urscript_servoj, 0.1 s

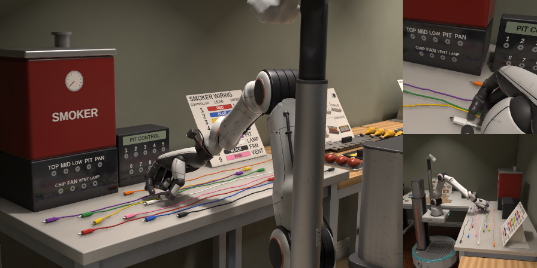R joints 28 17 102 44 58 -69, 665 -90 18, 5 52 -85, 100 -1 6, 9, tips 25 45 155, 25 88 156, 9 62 105, -14 57 94, -30 56 84. Torso joints 350. Base. Camera -614 939 522, 71 -68 -18, -69 -72 0
servoj([0.4844, 0.2921, 1.7833, 0.7762, 1.0208, -1.2105])
rq_move(237)
set_thumb([0.025, 0.045, 0.155])
set_index([0.025, 0.088, 0.156])
set_middle([0.009, 0.062, 0.105])
set_ring([-0.014, 0.057, 0.094])
set_little([-0.030, 0.056, 0.084])
set_torso([0.350])
set_base([0.000, 0.000, 0.0000])

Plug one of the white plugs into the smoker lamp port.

servoj([0.4792, 0.2971, 1.7835, 0.7804, 1.0134, -1.2089])
set_ring([-0.014, 0.057, 0.093])
set_base([0.000, 0.000, 0.0001])
